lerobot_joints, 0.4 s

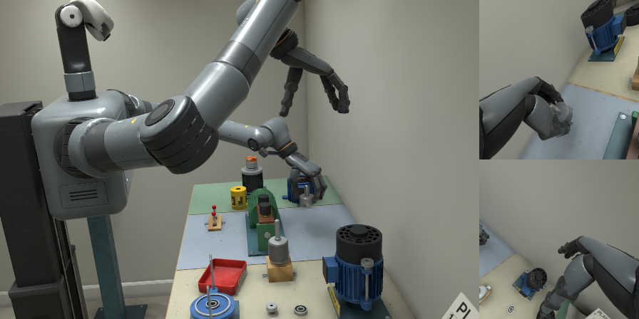R joints 79 75 -38 100 -100 94 -139, 542 -181 478, 0 0 -100, 100 0 0, 96, tips 17 -13 122, 29 106 123, 6 107 125, -18 107 121. L joints 47 60 -56 106 61 -49 19, 620 141 142, 1 -1 -100, -79 61 -2, 37, tips 17 -20 123, 26 -74 125, 6 -74 125, -14 -43 56. Torso joints 754. Camera 260 -1090 668, 13 95 -30, 99 -15 -7
{"right_j1.pos": 79.1, "right_j2.pos": 75.0, "right_j3.pos": -37.9, "right_j4.pos": 100.3, "right_j5.pos": -100.4, "right_j6.pos": 94.3, "right_j7.pos": -139.0, "right_grip.pos": 100, "right_thumb_x.pos": 16.8, "right_thumb_y.pos": -12.7, "right_thumb_z.pos": 121.9, "right_index_x.pos": 29.1, "right_index_y.pos": 106.0, "right_index_z.pos": 123.5, "right_middle_x.pos": 5.6, "right_middle_y.pos": 107.0, "right_middle_z.pos": 124.6, "right_ring_x.pos": -18.0, "right_ring_y.pos": 106.8, "right_ring_z.pos": 121.1, "left_j1.pos": 47.1, "left_j2.pos": 59.8, "left_j3.pos": -56.2, "left_j4.pos": 105.6, "left_j5.pos": 60.6, "left_j6.pos": -49.1, "left_j7.pos": 18.8, "left_grip.pos": 39, "left_thumb_x.pos": 16.6, "left_thumb_y.pos": -20.3, "left_thumb_z.pos": 123.4, "left_index_x.pos": 26.0, "left_index_y.pos": -74.5, "left_index_z.pos": 124.7, "left_middle_x.pos": 5.6, "left_middle_y.pos": -73.5, "left_middle_z.pos": 124.5, "left_ring_x.pos": -13.5, "left_ring_y.pos": -42.6, "left_ring_z.pos": 56.3, "t1.pos": 754.1}

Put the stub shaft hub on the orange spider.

{"right_j1.pos": 79.1, "right_j2.pos": 75.1, "right_j3.pos": -37.9, "right_j4.pos": 100.4, "right_j5.pos": -100.4, "right_j6.pos": 94.4, "right_j7.pos": -139.0, "right_grip.pos": 100, "right_thumb_x.pos": 16.8, "right_thumb_y.pos": -12.7, "right_thumb_z.pos": 121.9, "right_index_x.pos": 29.1, "right_index_y.pos": 105.9, "right_index_z.pos": 123.5, "right_middle_x.pos": 5.6, "right_middle_y.pos": 107.0, "right_middle_z.pos": 124.6, "right_ring_x.pos": -18.0, "right_ring_y.pos": 106.8, "right_ring_z.pos": 121.1, "left_j1.pos": 40.4, "left_j2.pos": 74.4, "left_j3.pos": -49.9, "left_j4.pos": 111.6, "left_j5.pos": 68.8, "left_j6.pos": -45.8, "left_j7.pos": 15.9, "left_grip.pos": 23, "left_thumb_x.pos": 17.8, "left_thumb_y.pos": -31.1, "left_thumb_z.pos": 122.1, "left_index_x.pos": 25.2, "left_index_y.pos": -69.3, "left_index_z.pos": 124.2, "left_middle_x.pos": 5.6, "left_middle_y.pos": -68.1, "left_middle_z.pos": 123.6, "left_ring_x.pos": -13.4, "left_ring_y.pos": -42.6, "left_ring_z.pos": 56.2, "t1.pos": 753.8}
